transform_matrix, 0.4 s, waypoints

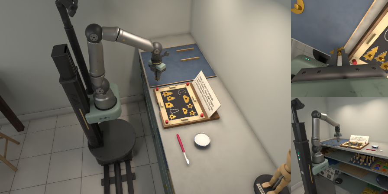R 422 -24 70, 0 0 -100, 56 -83 0, 11. Base. Camera 232 -1123 1010, 6 70 -71, 98 -16 -8
matrix: 0.825 0.565 0.000 0.422 0.565 -0.825 0.001 -0.024 0.000 -0.001 -1.000 0.070; gripper: 0.011
base: 0.000 0.000 0.000

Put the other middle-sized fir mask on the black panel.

matrix: 0.987 0.159 0.000 0.430 0.159 -0.987 0.004 -0.082 0.000 -0.004 -1.000 0.070; gripper: 0.000
